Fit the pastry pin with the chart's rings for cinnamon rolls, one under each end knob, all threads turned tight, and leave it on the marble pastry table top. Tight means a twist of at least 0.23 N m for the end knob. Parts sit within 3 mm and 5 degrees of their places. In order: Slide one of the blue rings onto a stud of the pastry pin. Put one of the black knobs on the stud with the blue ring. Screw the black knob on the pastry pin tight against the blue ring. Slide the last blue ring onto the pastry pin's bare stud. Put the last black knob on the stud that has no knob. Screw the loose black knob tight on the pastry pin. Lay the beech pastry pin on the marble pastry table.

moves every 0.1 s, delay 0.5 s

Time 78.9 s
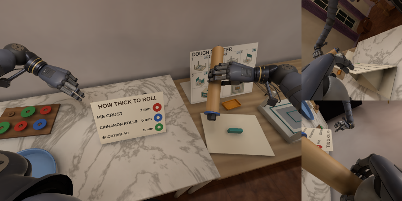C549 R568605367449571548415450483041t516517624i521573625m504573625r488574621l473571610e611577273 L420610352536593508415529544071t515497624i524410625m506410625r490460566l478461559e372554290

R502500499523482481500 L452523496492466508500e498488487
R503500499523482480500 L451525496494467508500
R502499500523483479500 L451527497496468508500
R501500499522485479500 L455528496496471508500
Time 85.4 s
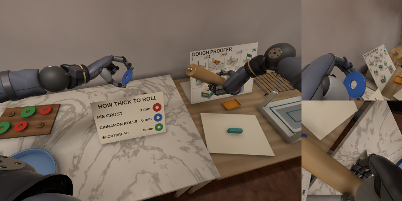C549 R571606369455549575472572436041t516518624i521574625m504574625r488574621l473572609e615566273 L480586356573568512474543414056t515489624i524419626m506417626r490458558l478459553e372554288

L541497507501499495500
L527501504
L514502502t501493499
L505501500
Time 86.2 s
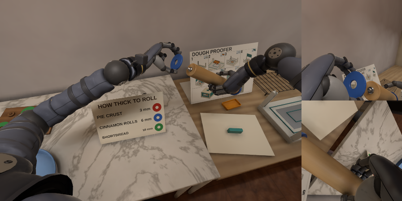C549 R571606369455549575472572436041t516518624i521574625m504574625r488574621l473572609e615566273 L524578364585551514485548414056t515489625i524419626m506417625r490458559l479459553e409598311

L502500498
L505502496t500494500
L508503494
L511505493500499499500t501493500
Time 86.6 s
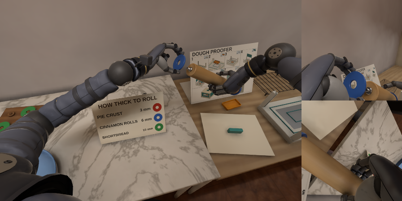C549 R571606369455549575472572436041t516518624i521574625m504574625r488574621l473572609e615566273 L525578364585551514485548414056t515489624i524419626m506417625r490458559l479459553e411599311

L513506494m500503499
L513506496i500504499e512507500
L511505498r500500499
L508504498t500494500
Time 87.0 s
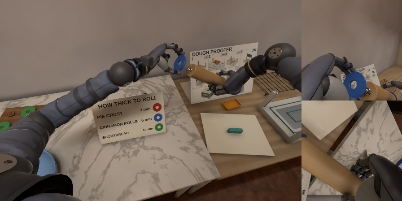C549 R571606369455549575472572436041t515518624i521574625m504574625r488575621l472573609e615566273 L526579364585551514485549414056t515489624i524419626m506417625r490458559l478459554e412600311

L505503499l501500499
L503501500
Lt500492499
L500500499t500491499
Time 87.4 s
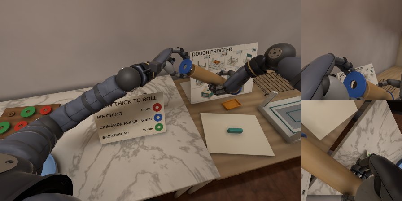C549 R571606369455549575472572436041t515518624i521574625m504574625r488575621l472573609e615566273 L531581362585550515486549414056t516489625i524419626m506418625r490458560l478459554e417604311

Lm500503500r500499499l500500499
Rr501494499l501497500 Lt500493500
Lt500495500i500503500m500502500
L500500499r500501501l500500501
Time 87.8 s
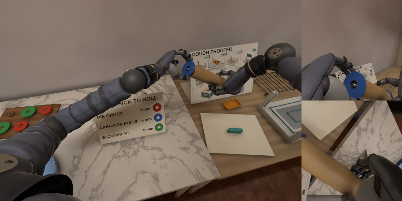C549 R571606369455549575472572436041t515518624i521574625m504574625r488575621l472573609e615566273 L534583362585550515486549414056t515489625i524419625m506418625r490458559l479459553e420605311

L501501499t500495500r500501502
L502502499l501500502
L503502499t501494500
L503501500t501492500i499504500m500503500
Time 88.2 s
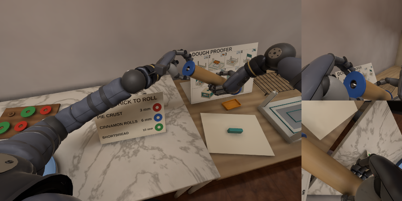C549 R571606369455549575472572436041t515518624i521574625m504574625r488575621l473573609e615566273 L534583362585550515486549414056t515489624i524419625m506417625r490458558l478459553e420605311

L502501500501500500500t500496500i500502500m500502500l500500499
Lt499500500i500501500m500501500
Lt500502500i500499500m500499500
Lt500503500i500497500m500497500
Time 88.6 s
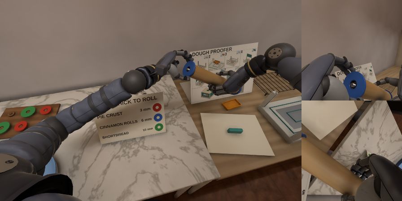C549 R571606369455549575472572436041t515518624i521574625m504574625r488575621l473573609e615566273 L535583361585550515486549414056t515489624i524419625m506417625r490458560l478459554e421606310

Lt500503500i500496500m500495500
Lt500505500i500493500m500494500r500500501l500500502
Lr500501503l500500503
Lr500501505
